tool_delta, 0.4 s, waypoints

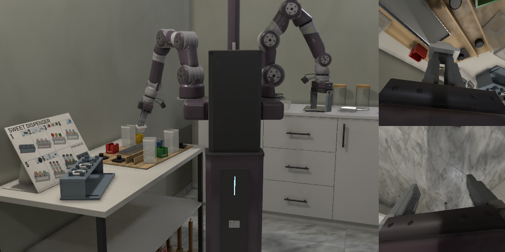R 610 294 1970, 0 100 0, -37 0 93, 94. L -264 414 2244, -34 94 -7, 25 2 -97, 16. Base. Camera 592, 0 19 98, 100 1 0

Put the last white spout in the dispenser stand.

R500501500500500500500 L452580503486499466506 B500500500
